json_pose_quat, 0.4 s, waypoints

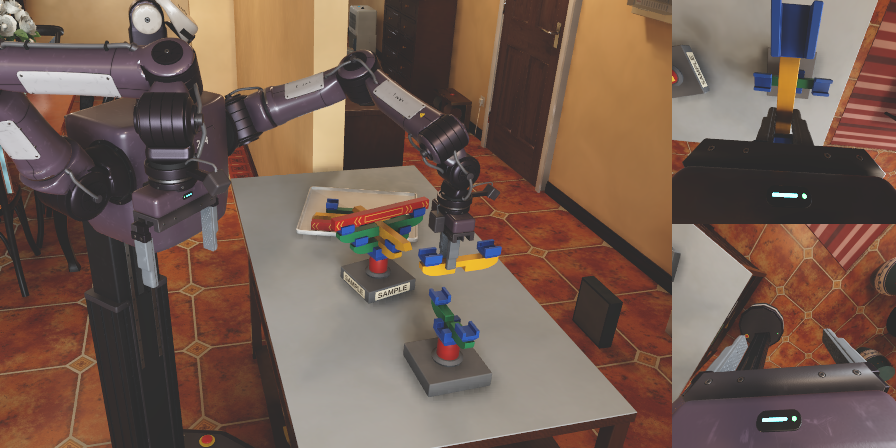R 409 -306 496, 0 1 -100, 0 -100 -1, 110. L 600 255 283, 0 0 -100, 75 -67 0, 21. Base. Camera 1014 -880 977, -46 76 -46, 85 53 2
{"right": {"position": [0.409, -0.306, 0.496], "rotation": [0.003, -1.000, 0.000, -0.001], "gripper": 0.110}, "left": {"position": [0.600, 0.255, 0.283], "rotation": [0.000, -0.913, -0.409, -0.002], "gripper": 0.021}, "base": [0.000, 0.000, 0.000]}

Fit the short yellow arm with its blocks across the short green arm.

{"right": {"position": [0.410, -0.307, 0.496], "rotation": [0.004, -1.000, 0.000, -0.001]}, "left": {"position": [0.608, 0.240, 0.193], "rotation": [-0.002, -0.913, -0.408, -0.001], "gripper": 0.000}}
